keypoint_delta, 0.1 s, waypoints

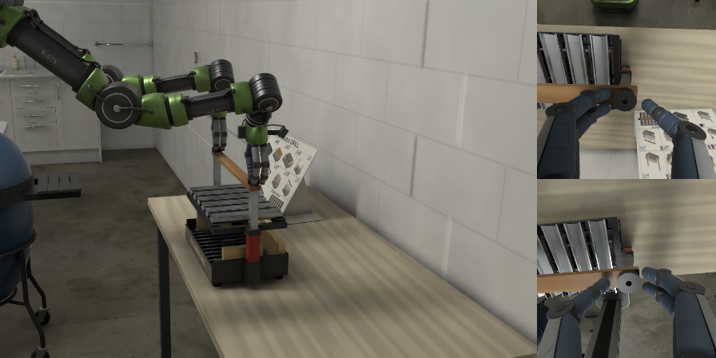R -27 413 1534, 0 100 0, 32 0 -95, 44, tips 0 -32 146, 12 29 147, -12 29 147. L -154 411 1906, 0 100 1, -26 -1 97, 42, tips 0 30 146, 12 -30 146, -12 -29 146. Base. Camera 728, 1 26 96, 100 -2 0

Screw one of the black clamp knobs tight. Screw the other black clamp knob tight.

R499463499503500497499501505t500499500i500501500m500500500 L499464500502499495499499504t500500499i500501500 B500500500
